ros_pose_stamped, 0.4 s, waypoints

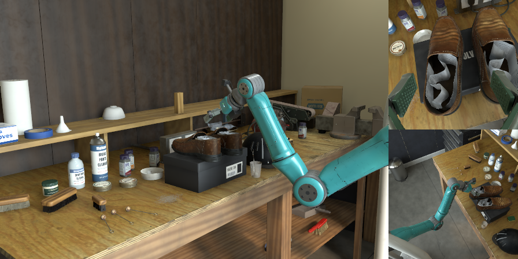R 891 -444 272, 45 -66 -61, -85 -52 -7, 96. Camera 1028 1082 534, -3 -98 -19, -100 4 -2
pose: {position: {x: 0.8914, y: -0.4445, z: 0.2717}, orientation: {x: 0.774, y: -0.452, z: 0.401, w: 0.190}}
gripper: {position: 0.0960}

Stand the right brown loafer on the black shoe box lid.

pose: {position: {x: 0.8454, y: -0.4128, z: 0.2841}, orientation: {x: 0.760, y: -0.452, z: 0.428, w: 0.187}}
